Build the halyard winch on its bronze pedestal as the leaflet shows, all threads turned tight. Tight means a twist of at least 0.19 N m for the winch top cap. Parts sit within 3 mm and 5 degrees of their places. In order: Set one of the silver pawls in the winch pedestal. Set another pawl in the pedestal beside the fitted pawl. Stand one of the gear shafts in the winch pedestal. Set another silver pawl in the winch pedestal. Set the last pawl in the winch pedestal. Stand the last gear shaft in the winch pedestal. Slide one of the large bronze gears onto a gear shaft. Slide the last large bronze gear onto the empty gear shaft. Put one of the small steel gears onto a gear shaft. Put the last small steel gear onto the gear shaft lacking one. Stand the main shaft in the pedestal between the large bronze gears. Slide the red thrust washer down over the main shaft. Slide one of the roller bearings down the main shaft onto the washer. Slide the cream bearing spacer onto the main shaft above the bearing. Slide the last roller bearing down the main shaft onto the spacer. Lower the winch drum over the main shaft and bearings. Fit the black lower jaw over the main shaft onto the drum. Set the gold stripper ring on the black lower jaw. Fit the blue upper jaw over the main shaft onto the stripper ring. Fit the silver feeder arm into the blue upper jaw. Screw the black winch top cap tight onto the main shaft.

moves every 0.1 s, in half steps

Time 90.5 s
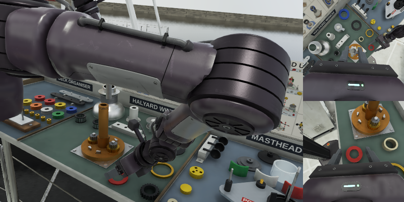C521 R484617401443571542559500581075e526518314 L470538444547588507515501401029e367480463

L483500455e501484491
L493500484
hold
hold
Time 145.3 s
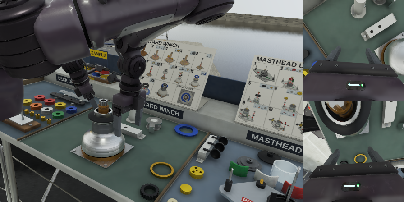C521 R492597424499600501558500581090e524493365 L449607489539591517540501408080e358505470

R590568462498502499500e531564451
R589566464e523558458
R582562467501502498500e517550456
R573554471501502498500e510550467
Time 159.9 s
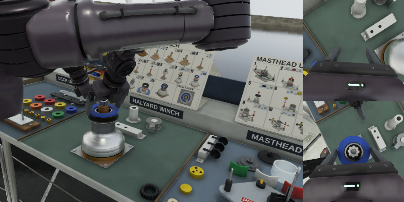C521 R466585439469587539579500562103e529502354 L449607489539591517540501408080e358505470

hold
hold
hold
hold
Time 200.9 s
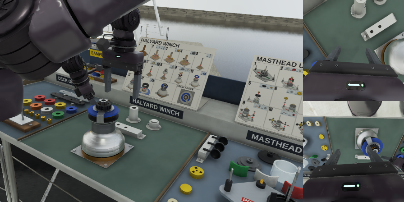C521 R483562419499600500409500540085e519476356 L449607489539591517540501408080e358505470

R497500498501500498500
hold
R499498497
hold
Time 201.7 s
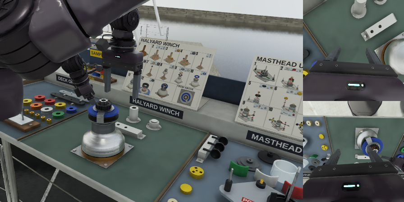C521 R483563419500600500409500540085e519476356 L449607489539591517540501408080e358505470

hold
hold
hold
hold
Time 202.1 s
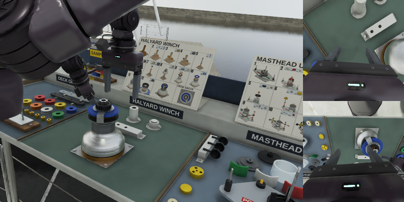C521 R483563419500600500409500540085e519476356 L449607489539591517540501408080e358505470

hold
hold
hold
hold
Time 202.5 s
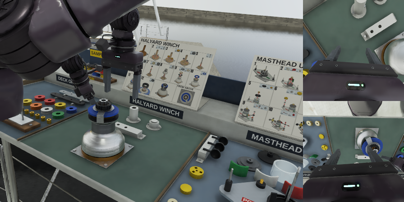C521 R483563419500600500409500540085e519476356 L449607489539591517540501408080e358505470

done
